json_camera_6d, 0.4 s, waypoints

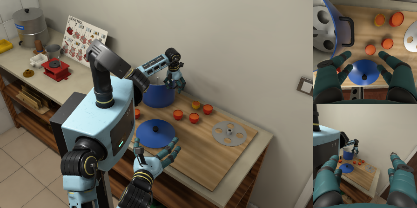R 2 133 1011, 27 -56 78, 93 -5 -36, 112, tips 19 -66 131, 19 66 131, -19 66 131, -19 -66 131. L 109 -95 1828, 10 74 67, 80 34 -49, 60, tips 19 38 131, 19 -38 131, -19 -37 131, -19 38 131. Base. Camera 1363, 0 -75 -66
{"right": {"position": [0.002, 0.133, 1.011], "rotation": [-0.240, -0.826, -0.510, 0.932, -0.049, -0.360], "gripper": 0.112, "thumb": [0.019, -0.066, 0.131], "index": [0.019, 0.066, 0.131], "middle": [-0.019, 0.066, 0.131], "ring": [-0.019, -0.066, 0.131]}, "left": {"position": [0.109, -0.095, 1.828], "rotation": [0.587, -0.587, 0.558, 0.803, 0.337, -0.491], "gripper": 0.060, "thumb": [0.019, 0.038, 0.131], "index": [0.019, -0.038, 0.131], "middle": [-0.019, -0.037, 0.131], "ring": [-0.019, 0.038, 0.131]}, "base": [0.000, 0.000, 0.000]}

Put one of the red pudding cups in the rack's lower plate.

{"right": {"position": [0.002, 0.133, 1.011], "rotation": [-0.241, -0.826, -0.510, 0.932, -0.049, -0.360], "gripper": 0.112, "thumb": [0.019, -0.066, 0.131], "index": [0.019, 0.066, 0.131], "middle": [-0.019, 0.066, 0.131], "ring": [-0.019, -0.066, 0.131]}, "left": {"position": [0.130, 0.030, 1.884], "rotation": [0.583, -0.437, 0.685, 0.812, 0.314, -0.491], "gripper": 0.061, "thumb": [0.019, 0.039, 0.131], "index": [0.019, -0.038, 0.131], "middle": [-0.019, -0.037, 0.131], "ring": [-0.019, 0.038, 0.131]}, "base": [0.000, 0.000, -0.001]}
